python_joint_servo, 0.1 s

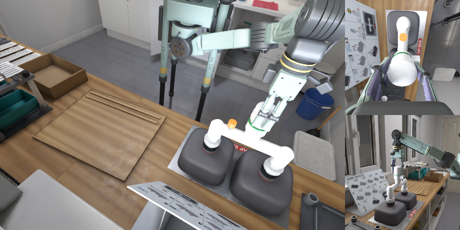R joints -74 113 71 69 74 115 -84, 670 327 313, 0 0 -100, -99 15 0, 56. Torso joints 610. Base. Camera 1087 167 659, -68 -15 -72, -29 95 7
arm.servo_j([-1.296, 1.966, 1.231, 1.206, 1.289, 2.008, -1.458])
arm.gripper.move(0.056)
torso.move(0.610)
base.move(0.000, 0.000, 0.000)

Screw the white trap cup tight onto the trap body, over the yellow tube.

arm.servo_j([-1.291, 1.952, 1.217, 1.208, 1.306, 2.017, -0.955])
arm.gripper.move(0.045)
torso.move(0.611)
